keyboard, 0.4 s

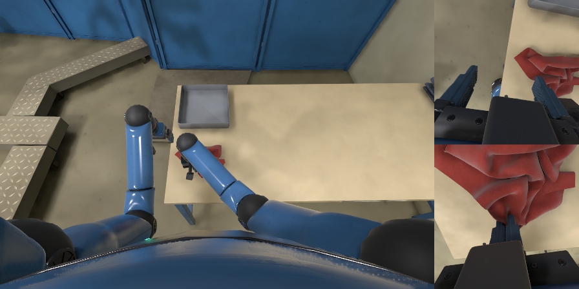R -88 824 352, 7 100 1, 99 -7 15, 5. L -239 701 429, 0 97 24, 100 0 0, 94. Base. Head 0 60. Camera 1685, 0 87 50, 100 0 0

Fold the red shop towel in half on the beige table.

R> d19 r35 s8 i3 q13
